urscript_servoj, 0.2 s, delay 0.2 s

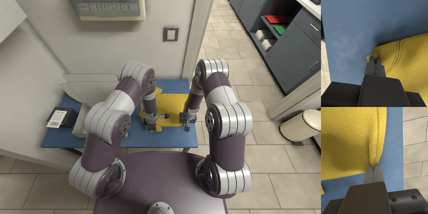R joints -5 47 27 104 1 1 5, 384 -158 14, 1 0 -100, -1 -100 0, 3. L joints -25 49 22 106 4 2 112, 357 50 14, 0 0 -100, 100 1 0, 4. Torso joints 744. Base. Head 0 58. Camera 10 0 826, 53 0 -85, 0 -100 0
servoj([-0.0950, 0.8174, 0.4678, 1.8215, 0.0104, 0.0209, 0.0948]) # right
rq_move(246) # right
servoj([-0.4361, 0.8624, 0.3911, 1.8477, 0.0716, 0.0421, 1.9484]) # left
rq_move(244) # left
set_torso([0.744])
set_base([0.000, 0.000, 0.0000])
set_head([0.0001, 1.0117])

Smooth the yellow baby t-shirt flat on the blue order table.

servoj([-0.0937, 0.8122, 0.4444, 1.8067, 0.0336, 0.0970, 0.0635]) # right
rq_move(255) # right
servoj([-0.4258, 0.8292, 0.3682, 1.8645, 0.0323, 0.0807, 1.9776]) # left
rq_move(241) # left
